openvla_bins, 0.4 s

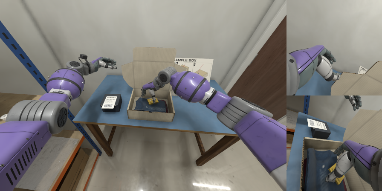R 31 18 621, 2 78 63, -72 -43 54, 83, tips 15 -2 125, 20 95 127, 4 96 125, -13 97 122. L -188 -200 622, 89 7 45, 26 73 -63, 42, tips 15 -18 124, 21 -75 126, 4 -76 125, -12 -76 122. Base. Head -6 41. Camera 532, 0 -76 -66

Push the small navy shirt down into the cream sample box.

109 131 120 123 174 162 224 128 127 128 128 128 128 128 128 128 128 128 128 128 128 128 128 128 128 112 128 128 128 128 128 128 128 128 128 128 128 128 128 128 128 128 128
